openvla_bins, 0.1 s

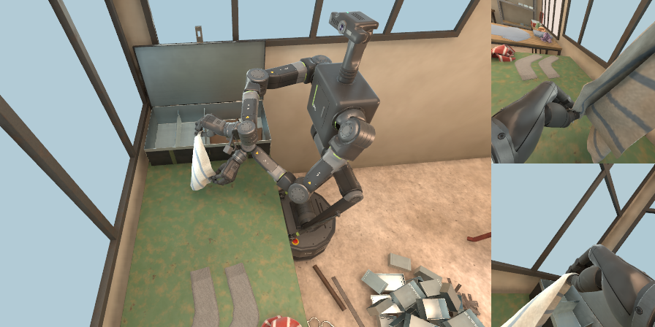R -191 -122 1054, -65 25 72, -65 -68 -34, 0, tips 14 43 123, 22 50 126, 4 50 127, -13 47 122, -28 49 109. L -151 67 1199, -79 40 46, 3 -74 68, 0, tips 14 -43 125, 21 -50 126, 2 -48 125, -13 -47 121, -27 -49 109. Base. Camera 1933, 0 -64 -77

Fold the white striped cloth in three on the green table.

131 128 130 125 125 122 0 128 128 128 128 128 128 128 128 128 128 128 128 128 128 128 132 133 120 124 138 136 0 128 128 128 128 128 128 128 128 128 128 128 128 128 128 128 128 128 128
